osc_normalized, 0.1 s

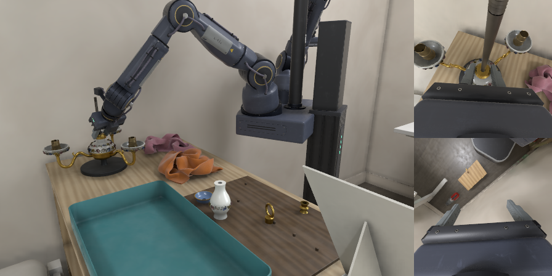R 43 -439 346, 0 0 -100, 87 50 0, 110. L 517 562 135, 71 -13 -69, -18 -98 0, 35. Base. Camera -373 1233 430, 51 -81 -29, -85 -53 -2

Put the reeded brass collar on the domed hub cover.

[0.000, 0.000, 0.000, 0.000, 0.000, 0.000, -1.00, 0.000, 0.000, 0.000, 0.000, 0.000, 0.000, 0.01, 0.000, 0.000, 0.000]
